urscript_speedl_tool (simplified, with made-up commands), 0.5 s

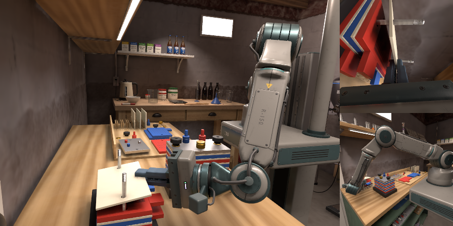R -54 222 448, -94 12 31, -14 -99 -4, 3. Base. Camera 1180, 1 17 99, 100 -4 0

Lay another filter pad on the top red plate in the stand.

speedl(in_tool([0.001, -0.019, 0.003, 0.01, 0.00, -0.01]), a=5)
rq_move(255)
set_base([0.000, 0.000, 0.000])
